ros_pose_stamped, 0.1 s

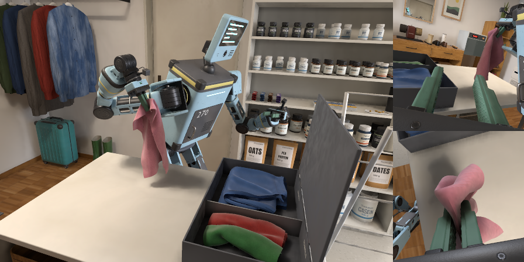R 112 -444 1168, 46 17 -87, 36 -93 1, 8. L 388 196 1064, -4 -99 15, -100 4 0, 40. Base. Camera 953 -1145 1467, -59 73 -35, 77 64 4
right_pose: {position: {x: 0.1122, y: -0.4436, z: 1.1677}, orientation: {x: -0.951, y: -0.177, z: -0.251, w: 0.041}}
right_gripper: {position: 0.0081}
left_pose: {position: {x: 0.3879, y: 0.1961, z: 1.0640}, orientation: {x: 0.452, y: -0.468, z: 0.525, w: 0.548}}
left_gripper: {position: 0.0398}
base: {forward: 0.0000, left: 0.0000, turn_left: 0.000}

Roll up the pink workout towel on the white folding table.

right_pose: {position: {x: 0.1230, y: -0.4383, z: 1.1678}, orientation: {x: -0.949, y: -0.185, z: -0.251, w: 0.043}}
right_gripper: {position: 0.0043}
left_pose: {position: {x: 0.3875, y: 0.1959, z: 1.0641}, orientation: {x: 0.452, y: -0.468, z: 0.525, w: 0.548}}
base: {forward: -0.0018, left: -0.0017, turn_left: -0.017}
